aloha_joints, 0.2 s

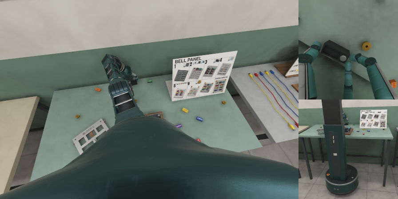R joints -18 54 34 -40 -93 -84, 625 100 885, 0 0 -100, -20 98 0, 56, tips 0 -84 152, 11 6 152, -11 6 152. Torso joints 696. Base. Head -7 62. Camera 94 -7 1571, 47 -5 -88, -12 -99 0
[-0.308, 0.949, 0.588, -0.693, -1.618, -1.468, 0.38, 0.000, -0.084, 0.152, 0.011, 0.006, 0.152, -0.011, 0.006, 0.152, 0.696, 0.000, 0.000, 0.000, -0.117, 1.083]

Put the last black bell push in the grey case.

[-0.305, 0.949, 0.579, -0.693, -1.609, -1.463, 0.38, 0.000, -0.084, 0.152, 0.011, 0.006, 0.152, -0.011, 0.006, 0.152, 0.696, 0.000, 0.000, 0.000, -0.117, 1.083]
